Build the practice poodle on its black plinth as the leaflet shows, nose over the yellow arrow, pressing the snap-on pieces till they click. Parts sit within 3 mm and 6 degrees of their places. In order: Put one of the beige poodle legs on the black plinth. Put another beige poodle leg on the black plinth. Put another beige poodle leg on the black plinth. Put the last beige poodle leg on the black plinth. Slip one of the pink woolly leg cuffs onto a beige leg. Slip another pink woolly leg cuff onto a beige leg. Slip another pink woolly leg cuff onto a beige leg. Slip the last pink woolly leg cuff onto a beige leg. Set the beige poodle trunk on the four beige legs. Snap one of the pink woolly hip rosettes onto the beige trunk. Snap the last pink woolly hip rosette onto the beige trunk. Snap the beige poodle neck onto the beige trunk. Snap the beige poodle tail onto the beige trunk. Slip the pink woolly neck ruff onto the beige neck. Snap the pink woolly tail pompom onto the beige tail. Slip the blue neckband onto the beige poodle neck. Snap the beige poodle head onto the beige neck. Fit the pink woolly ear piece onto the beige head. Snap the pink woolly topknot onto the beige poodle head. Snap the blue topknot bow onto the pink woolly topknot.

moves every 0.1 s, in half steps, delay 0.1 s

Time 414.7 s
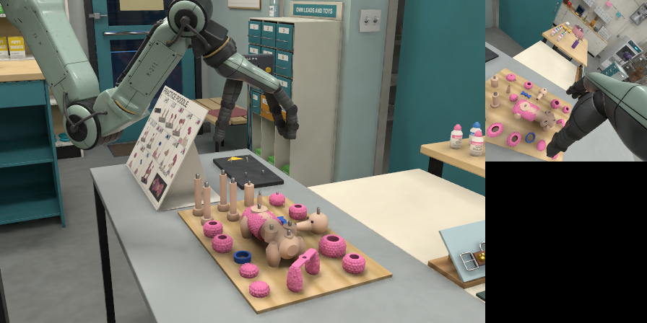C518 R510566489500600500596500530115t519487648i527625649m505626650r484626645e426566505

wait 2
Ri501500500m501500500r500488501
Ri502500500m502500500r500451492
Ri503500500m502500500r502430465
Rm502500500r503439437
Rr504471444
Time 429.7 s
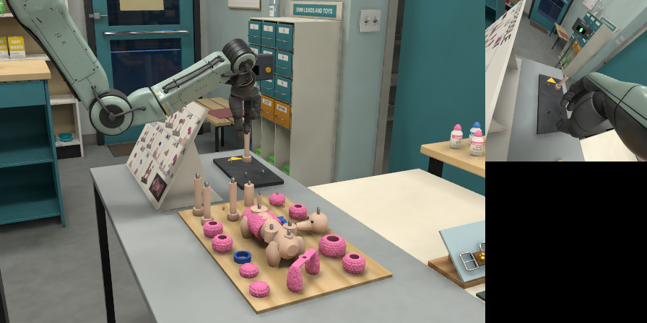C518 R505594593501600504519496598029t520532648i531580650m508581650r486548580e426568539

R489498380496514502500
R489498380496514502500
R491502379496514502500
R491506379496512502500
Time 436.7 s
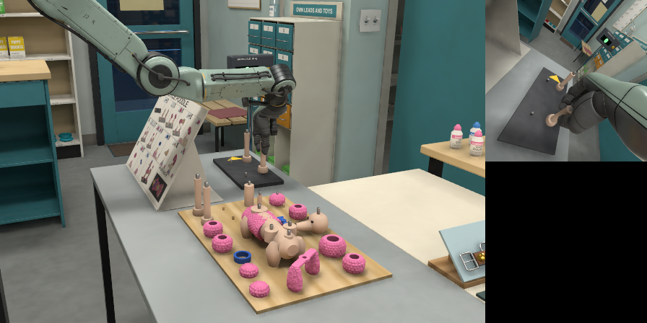C518 R522613616502600502481498598009t520540649i530569650m508568650r486552567e452547555

hold
hold
hold
Rt501508497i499495498m500496498
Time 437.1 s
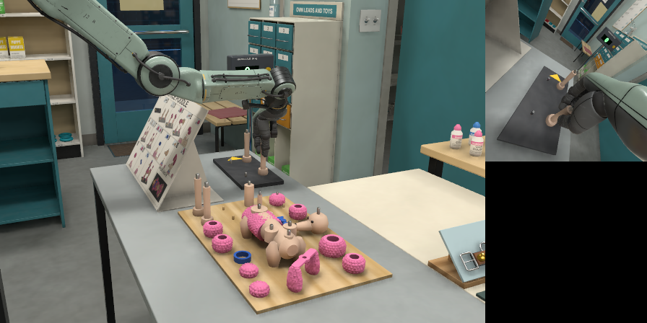C518 R522615617502600503481498598009t520540648i530569650m508568650r486552567e453547555

R500500500t501510497i499494498m500495498r500500501
R500506500t501515495i499492497m500494497
R500510500
R500512500m499493497
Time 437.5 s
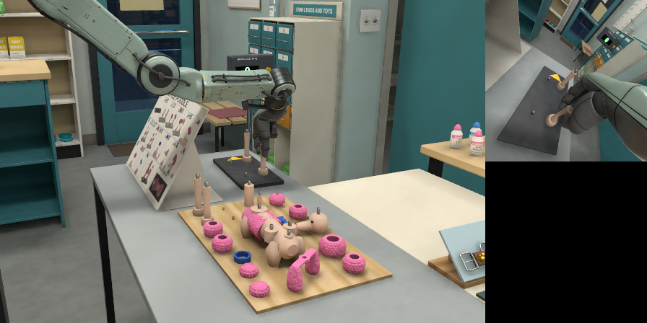C518 R522615617502600503481498598008t520540648i531569650m508567650r486552568e453547555

R499518498t501517495i498491497
R499522498t502518495m499492497
R497524499r500500499
R497524499498498501500
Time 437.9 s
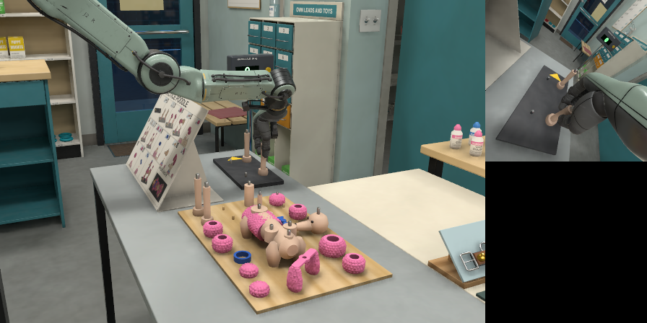C518 R522616617502600503481497598007t520541648i531569650m508567650r486552568e453546555

R499520498m500492496
R499510498
R497500499
R497500499
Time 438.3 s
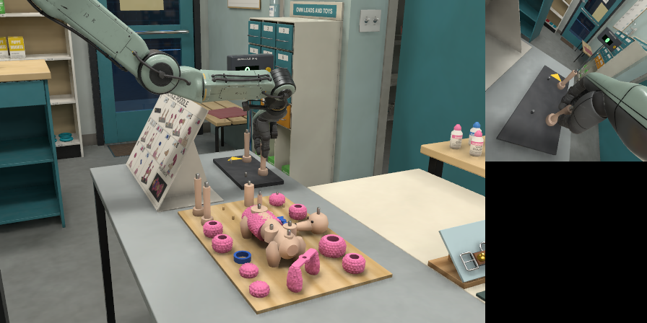C518 R522616617502600503481498598007t520541648i531569650m508567650r486552567e453546555

hold
R499500498
hold
Rt501513496i499493498m500493497
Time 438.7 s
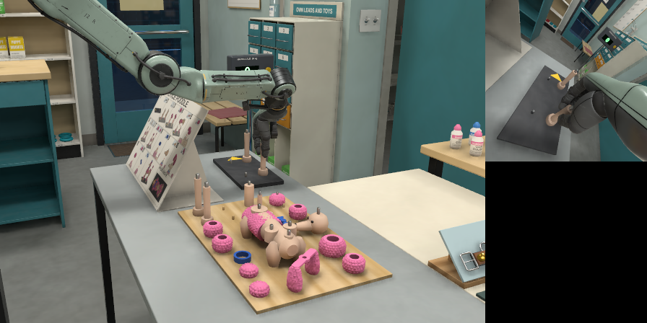C518 R522615617502600502481498598007t520542648i531569650m508567650r486552567e453546555

Rt500504499i500497499m500498499
R500498500t500499500i500501500m500501500
hold
Rt500499500i499501500
Rt500499500m500501500
Rt500497500i500503500m500503500
Rt500493500i500508499m500510499r500498504
R497490499t500492500i500511499m500514499r500497507
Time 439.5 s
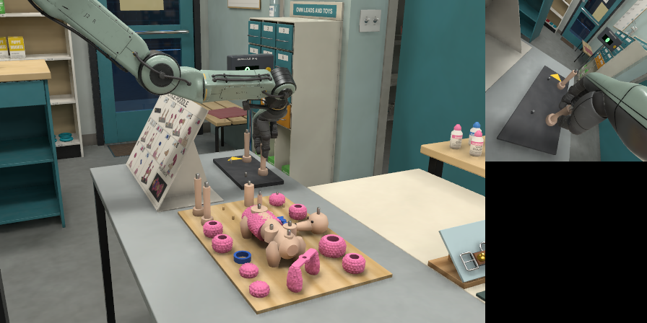C518 R522615617502600502481498598014t520538648i531573650m508570650r486552567e453546555

R499474498t500495500i500507500m500510500r500497508
R500454500i500502500m500503500r500499507
R500434500500502500500r500500506
R499432483500508500500i500499500r500500504
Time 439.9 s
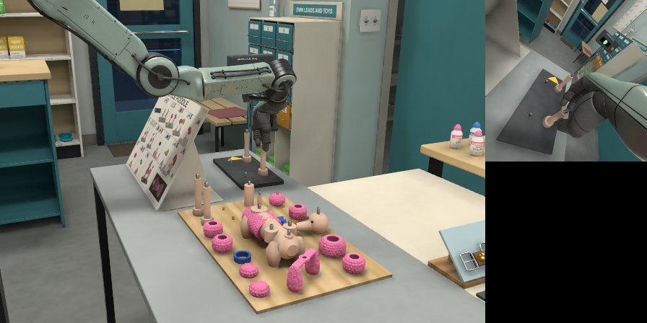C518 R522608617502600502481498598030t520532648i531581650m508581650r486549576e452547555

R495444454498514501500
R492460425499522503500
R489476399499530503500
R486488386499536503500
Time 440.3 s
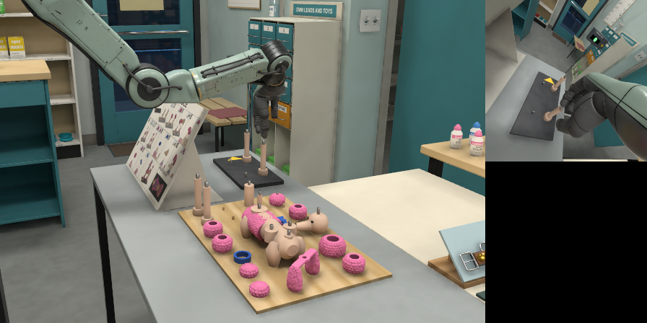C518 R521596604503600502494498600029t520532648i531580650m508580649r486549579e447554549

R482494383499540503500
R479498386499542503500
R474500389499542503500
R465500393498542501500
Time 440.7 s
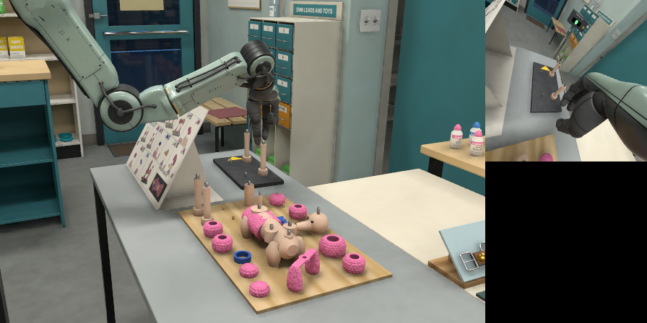C518 R517594579502600502525498597029t520532648i531580650m508580649r486549579e434564537

R456498397498542501500
R448498400497542503500
R439500405497542503500
R431502406499542503500
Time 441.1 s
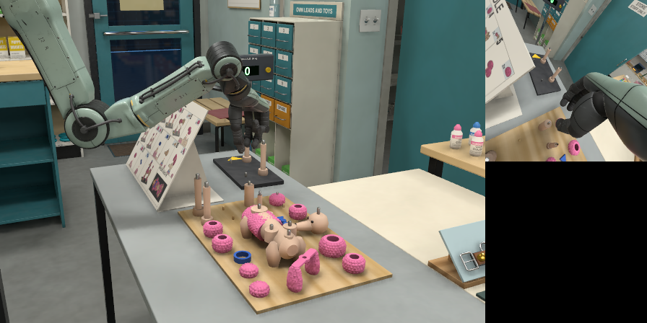C518 R506593557502600501554498584029t520532648i531580650m508580649r486549579e418572529

R425504407499542503500
R424510409497538503500
R431522421497532503500
R447532441499524503500
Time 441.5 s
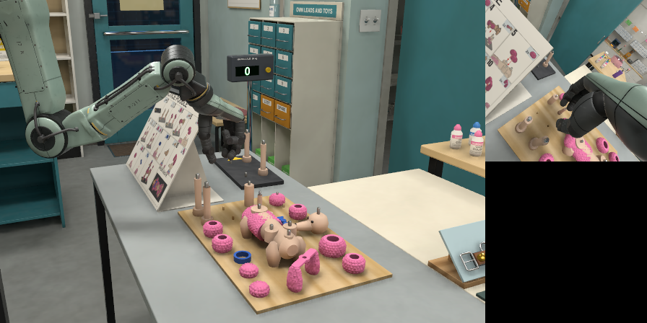C518 R490594537502600501577498564029t520532648i531580650m508580649r486549579e397577526

R469538466498516501500
R488534483496508502500
R497518493
hold
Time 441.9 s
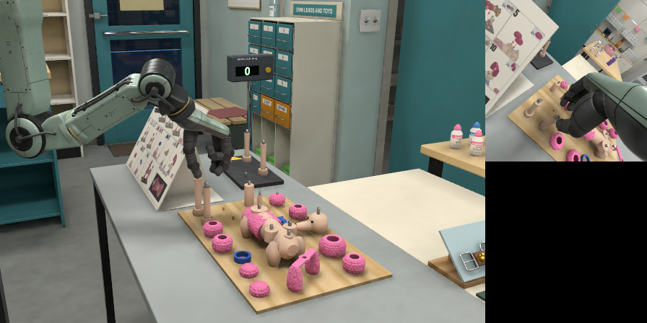C518 R484601530501600500583499556029t520532648i531580650m508580649r486549579e385578528

R500500500500502500500
hold
hold
R498520501
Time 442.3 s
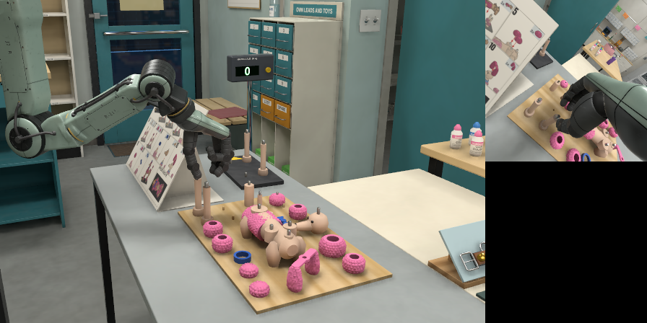C518 R484601530501600500584500555029t520532648i531580650m508580649r486549579e384578528

R498540501501500502500
R498550501
R500550500
R500546500
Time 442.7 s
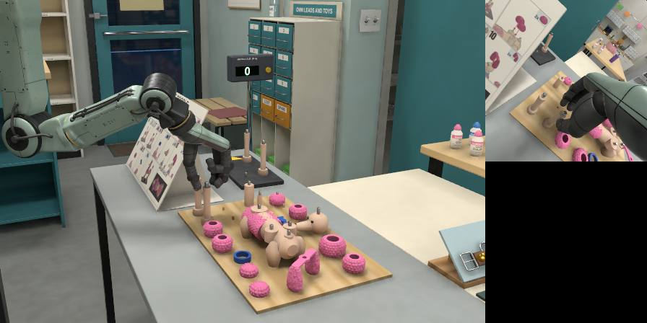C518 R484610530500600500584500555029t520532648i531580650m508580649r486549579e382578529

R500538500
R500522500
hold
hold
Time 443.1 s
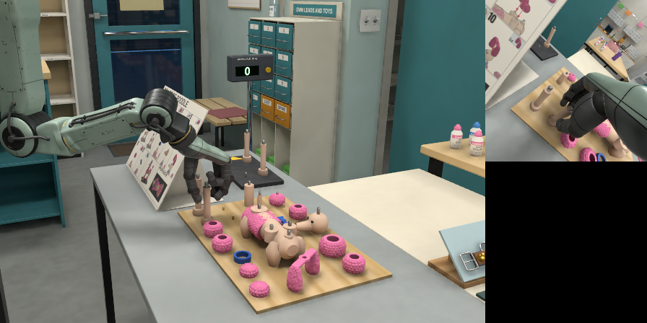C518 R484617530500600500584500555029t520532648i531580650m508580649r486549579e380578529

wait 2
Rt500503500i500497500m500497500
Rt500504500i500495500m500496500
Rm500496500
Rt500504500i500495500m500496500
Ri500495500m500496500
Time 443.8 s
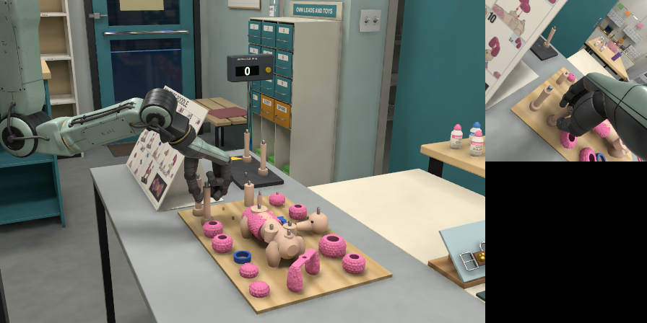C518 R484617530500600500584500555022t520535648i531576650m508577649r486549579e380578529

Rt500503500i500495500m500496500
Rt499504500i500495500m500496500
Ri500495500m500496500
Rt500504500i500495500m500496500
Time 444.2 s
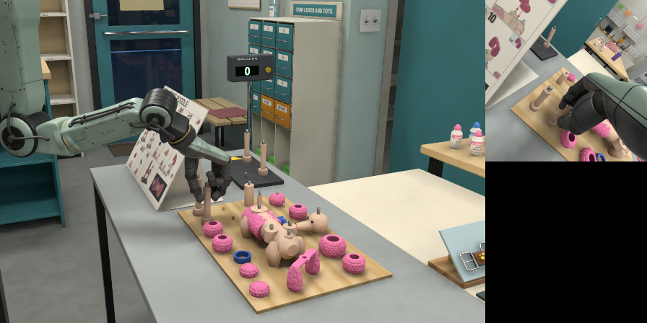C518 R484617530500600500584500555014t520539649i531570650m508572649r486549579e380578529

Rt500499500i500499500m500499500
Rt501505499i499498499
Rt501510497i499497498m500498498r500500497
Rt501513496i499495498m500496498
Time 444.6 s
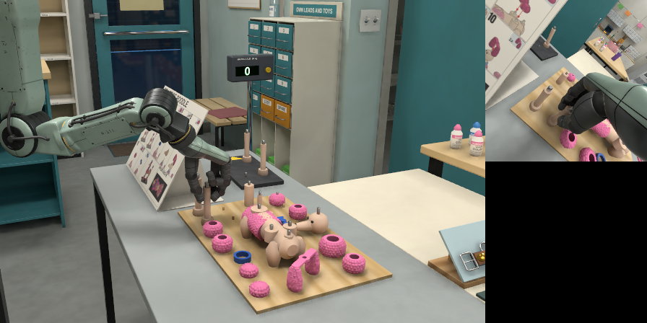C518 R484617530500600500584500555012t519539649i531568650m508570650r486549579e380578529

Rt501509497r500500496
R500490500t500506498i499496499m500497499r500500497
R500472500500502500500r500500497
R505448506500508500500r500500497
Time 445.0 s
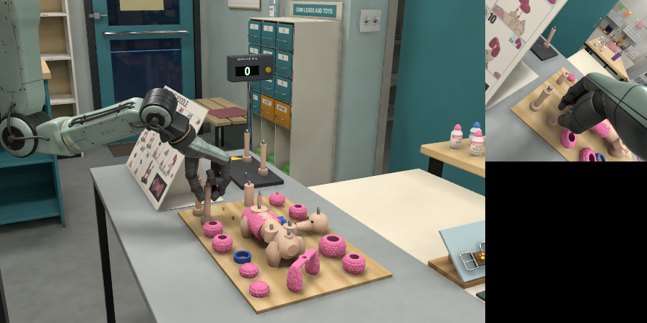C518 R484616530500600500584500555009t520541648i531568650m508570649r486549575e380578529

R514424520498516501500t501507498r500501497
R530418541498522501500t501508498m500496498r500501497
R547428564500526500500t501509498i499495498r500501497
R559446581502530499500t501510497m500495498r500501497
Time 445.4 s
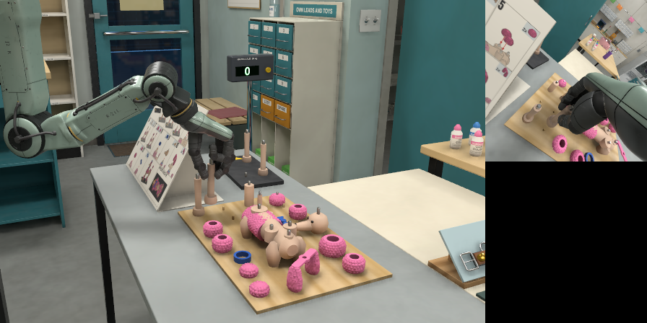C518 R487601535500600499589500545009t519541648i531568650m508570649r486549571e385578528

R562468588502532499500
R563484590500532500500r500501498
R565496596500534500500
R567506604502538499500
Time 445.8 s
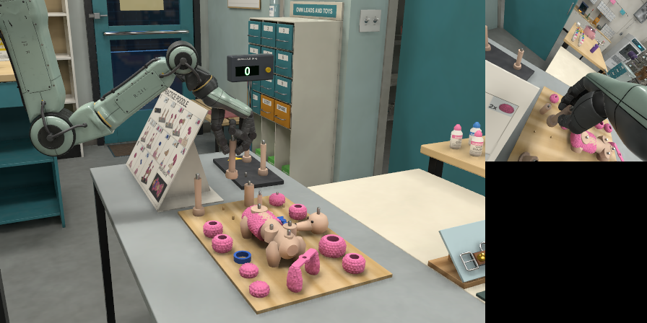C518 R501593553499600499597501522009t520541648i531568650m509570649r486550568e398577531

R558510612502542499500
R543512619501542497500
R520512623501542497500
R502514624499542498500
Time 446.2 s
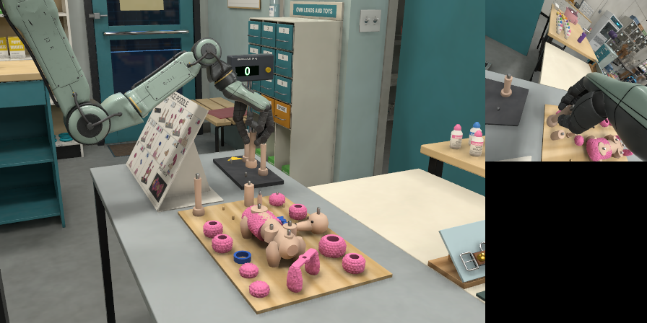C518 R513595578499600500600501491009t520541648i531568650m509570649r486551568e413573542

R488514624500542500500
R477512623502540499500
R465510621502538499500
R459510617500536500500
